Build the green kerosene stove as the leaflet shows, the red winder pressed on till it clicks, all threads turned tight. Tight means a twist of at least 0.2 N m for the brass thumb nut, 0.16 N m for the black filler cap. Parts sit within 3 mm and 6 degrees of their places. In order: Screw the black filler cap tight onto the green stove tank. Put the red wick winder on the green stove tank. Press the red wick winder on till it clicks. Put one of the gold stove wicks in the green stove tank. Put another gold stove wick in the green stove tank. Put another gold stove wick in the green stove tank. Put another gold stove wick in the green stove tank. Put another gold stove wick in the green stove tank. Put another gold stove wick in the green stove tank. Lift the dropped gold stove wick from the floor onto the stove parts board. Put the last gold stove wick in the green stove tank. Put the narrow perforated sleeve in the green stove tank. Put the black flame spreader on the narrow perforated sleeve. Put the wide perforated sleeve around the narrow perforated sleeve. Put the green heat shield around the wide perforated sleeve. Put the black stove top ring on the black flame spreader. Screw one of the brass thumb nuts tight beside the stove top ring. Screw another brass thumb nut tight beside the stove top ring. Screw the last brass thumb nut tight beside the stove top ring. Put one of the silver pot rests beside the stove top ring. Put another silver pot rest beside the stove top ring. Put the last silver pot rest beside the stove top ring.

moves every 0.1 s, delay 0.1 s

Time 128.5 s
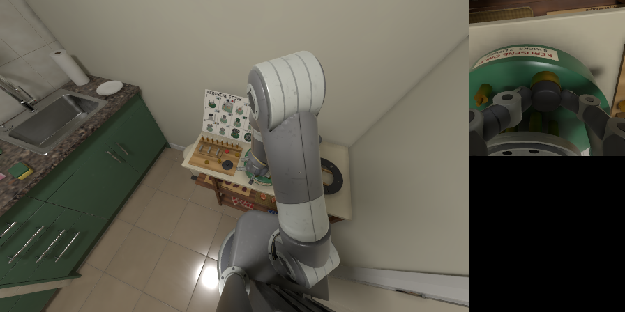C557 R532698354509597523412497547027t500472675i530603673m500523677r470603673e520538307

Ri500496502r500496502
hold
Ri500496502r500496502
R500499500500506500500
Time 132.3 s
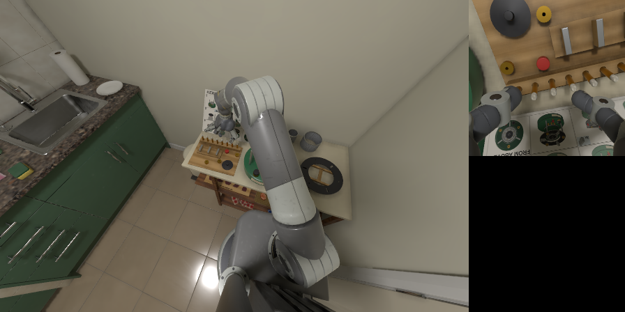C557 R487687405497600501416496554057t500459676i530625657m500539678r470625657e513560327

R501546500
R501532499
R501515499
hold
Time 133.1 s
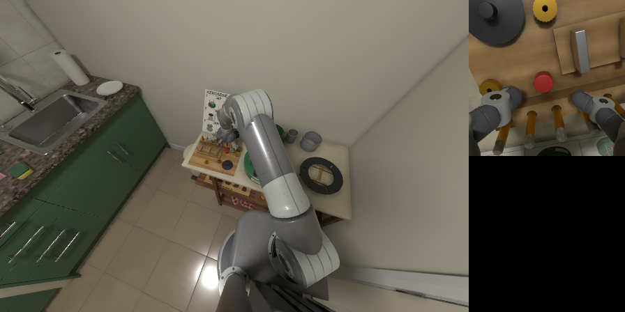C557 R487708405496600503416495554057t500459676i530625657m500539678r470624657e512571334

R501514499t500505500m500495500
R501517499t500505500m500495500
R501516499m500496500
R500511499t500505500m500496500
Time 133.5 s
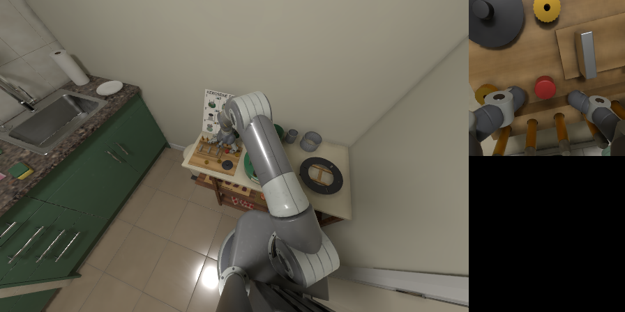C557 R488713404496600503416496554047t500464676i530625657m500534678r470624657e511575336

R500507500t500504500m500496500
R500503500t500504500m500496500
Rt500504500m500496500
Rt500504500m500496500
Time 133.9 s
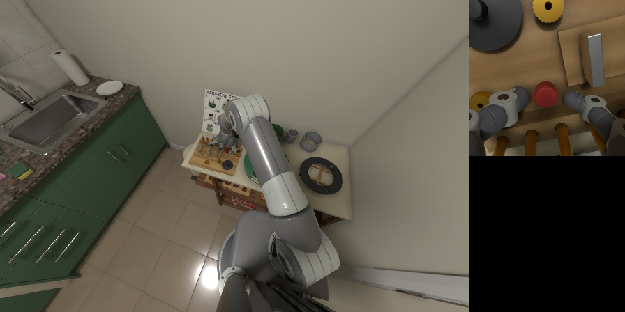C557 R488717404496600503416496554037t500468676i530625657m500529678r470624657e511577337

Rt500504500m500496500
Rt500504500m500496500
Rt500504500m500496500
Rt500504500m500496500
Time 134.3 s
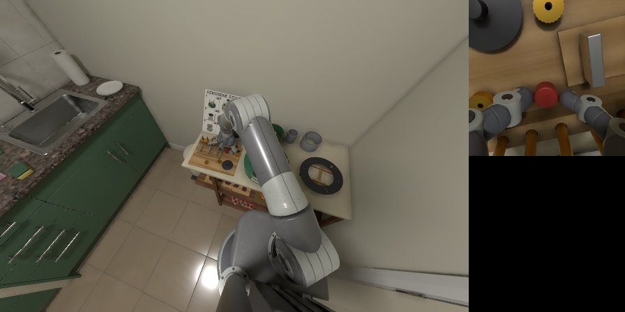C557 R488717404496600503416495554028t500473675i530625657m500524678r470624657e511577337

Rt500501500m500500501
Rt500504499i500498502m500493498r500498502
Rt500509497i500493506m500484494r500493506
Rt500513495m500478491
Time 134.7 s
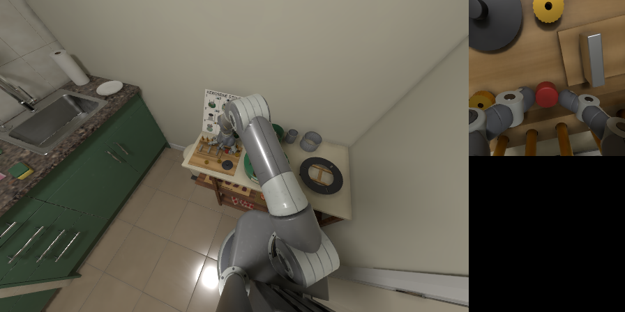C557 R488717404496600503416495554024t500475676i530624658m500522678r470624658e511577337

Rt500513495i500492506m500480492r500492506
Rt500514495i500492506m500480492r500492506
Ri500492506r500492506
R500498500i500492505r500492505
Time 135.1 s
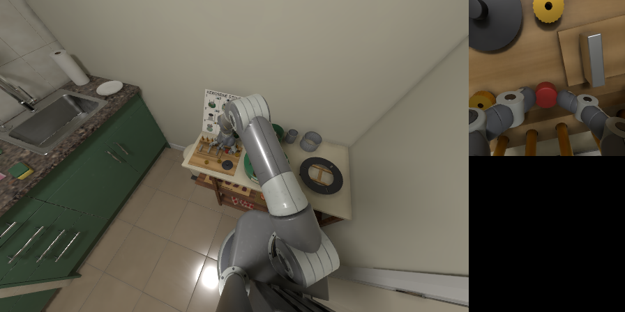C557 R488717404496600503416495554022t500476675i530614665m500521677r470614666e511577337

R500489500i500492505r500492505
R501479500i500492505r500492505
R501471499i500492505r500492505
R500467499i500492504r500493504
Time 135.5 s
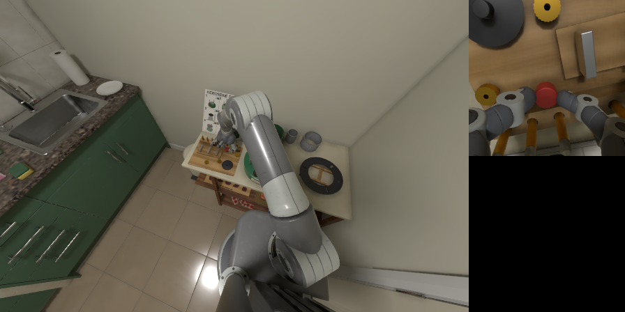C557 R488711404496600503416495554022t500476675i530604672m500521677r470605672e512574335

R500463500
R500459500
R500449500i500496501r500498501e503473482
R501440499e504470479
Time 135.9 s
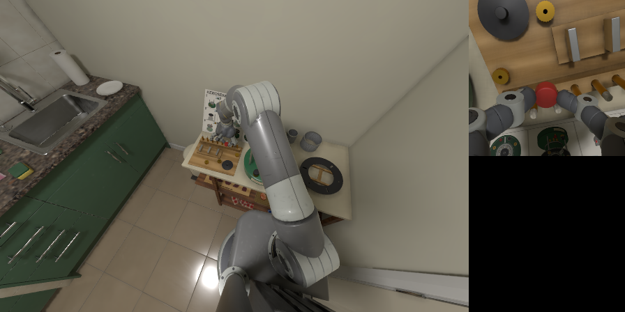C557 R488693404496600503416495554022t500476675i530597675m500521677r470599675e514563330

R506438494e509467476
R514442488499499500500e513466474
R526452477499497500500
R536465467499495500500
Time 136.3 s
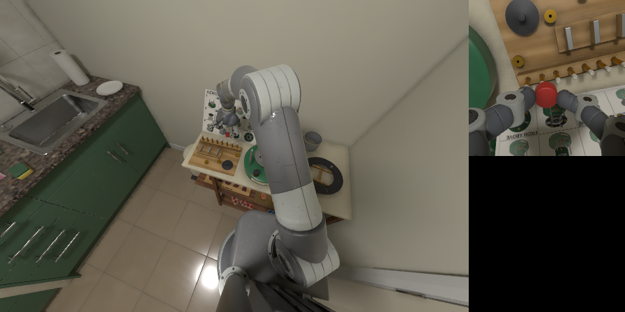C557 R492667401496600503415495553022t500476675i530594676m500521677r470598675e518548319

R543477461499495500500
R547485459499495499500
R548490458499494499500
R548490457499494499500
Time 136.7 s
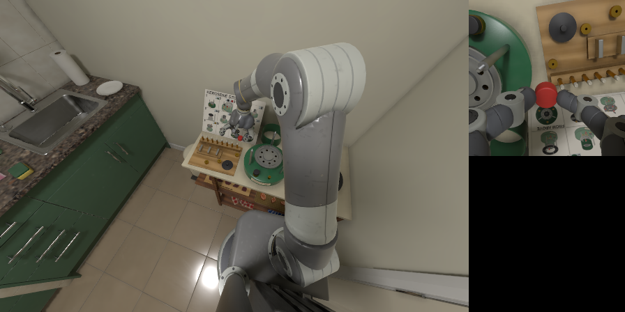C557 R511658383496600503411495546022t500476675i530594676m500521677r470598675e529533304

R548490457499495500500
R548490457499495500500
R549492457499494499500
R548497458499494499500
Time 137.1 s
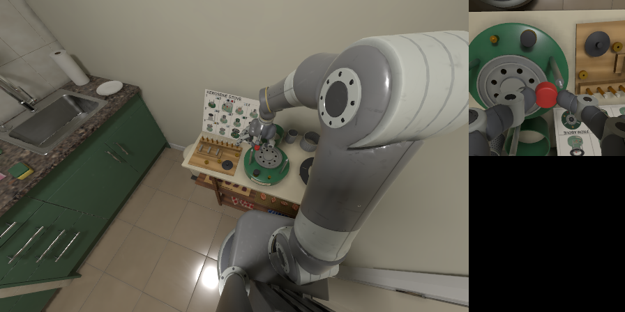C557 R532653365495600503408494538022t500476675i530594676m500521677r470598675e539524287

R542511463499495499500
R535526470499497499500
R523544480499498499500
R513556489
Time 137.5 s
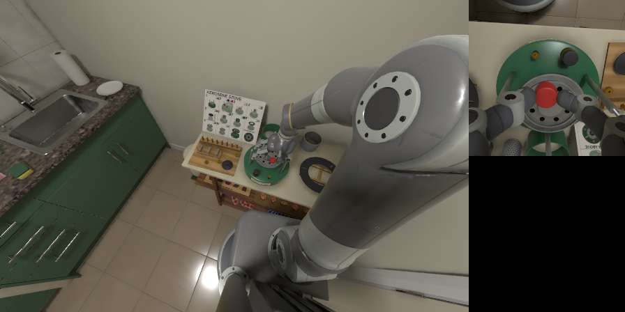C557 R549660350495600503405495532022t500476675i530594676m500521677r470598675e545521278

R506562496499499500500e499519553
R502560499
R500548500
R500533500
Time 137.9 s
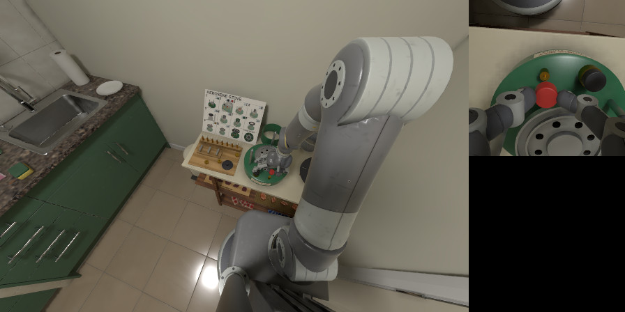C557 R551686347495600500405495531022t500476675i530594676m500521677r470598675e546529299

R500516500
hold
R499499500
hold
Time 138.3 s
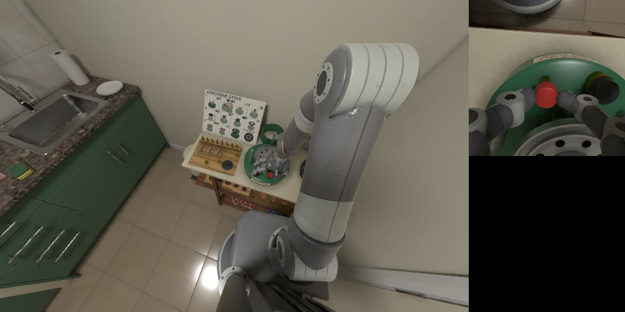C557 R551693348495600501405495531022t500476675i530594676m500521677r470598675e547533307

hold
R500500500
R500502500
R500506500499500499500
R500509500
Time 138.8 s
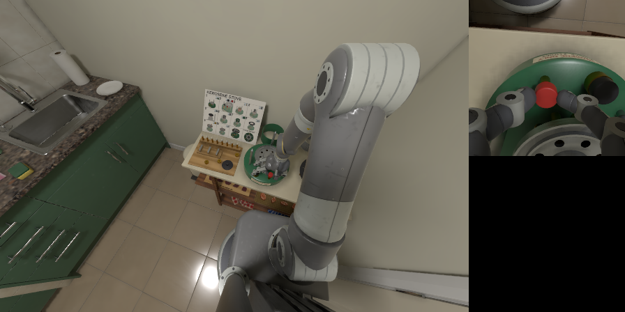C557 R551693348495600501405495531022t500476675i530594676m500521677r470598675e547533307

R499510501499500499500
R500507500
hold
hold
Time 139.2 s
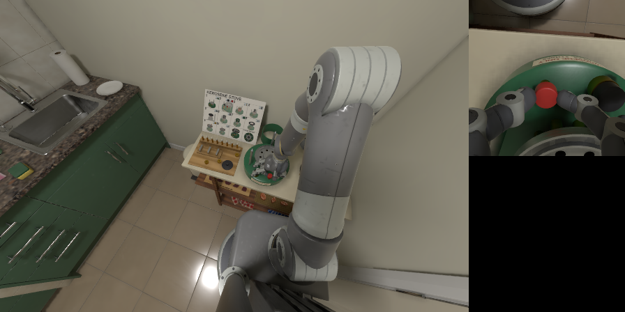C557 R551696348497600500405497531022t500476675i530594676m500521677r470598675e546536311

R500500500t500507498m500490497
Rt500501500m500499500
R500500500t500499500m500501500
Rt500497500m500502500
Rt500496500m500503500
Ri500502499m500504500r500502499
